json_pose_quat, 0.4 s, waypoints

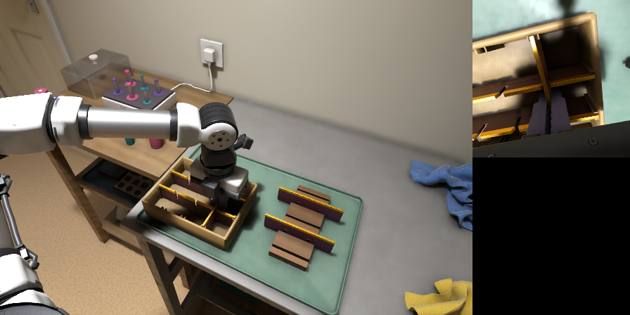R 636 -57 41, 0 0 -100, -27 -96 0, 3. Camera 253 -158 575, 70 12 -70, 18 -98 1
{"arm": {"position": [0.636, -0.057, 0.041], "rotation": [0.001, 0.991, -0.137, 0.001], "gripper": 0.003}}

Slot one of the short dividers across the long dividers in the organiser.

{"arm": {"position": [0.636, -0.057, 0.037], "gripper": 0.014}}
